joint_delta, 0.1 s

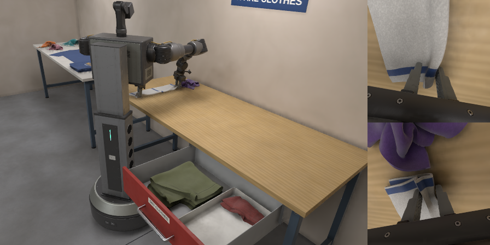R joints 92 29 -119 85 -45 0 3, 621 -207 204, 21 21 -95, -55 -78 -29, 27. L joints 87 -15 -112 117 -84 -11 173, 320 13 205, 12 16 -98, -76 -62 -20, 27. Torso joints 768. Base. Camera -1560 -824 968, 87 22 -44, 26 -96 4

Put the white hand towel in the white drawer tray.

R504501497506490499503500 L498495504496502502500500 B500500500
